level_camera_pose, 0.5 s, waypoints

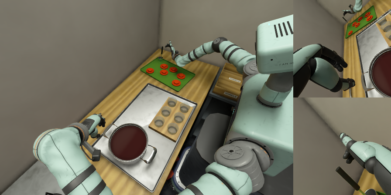R 133 607 1063, -92 -6 38, 39 -10 92, 0, tips 54 80 67, 19 68 88, 4 71 93. L -179 464 245, -1 98 18, -18 17 -97, 27, tips 12 -19 105, 17 -58 105, 4 -59 105. Base. Camera 772, -1 76 65, 100 2 0
R533652516408494538539490592000t500500500i500500500m500500500 L455616311499598518482517403027t500500500i500500500m500500500 B500500500

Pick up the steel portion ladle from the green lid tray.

R521656522408496538538492592000i500492496m500492496 L455616311499598518482518403026i499500500
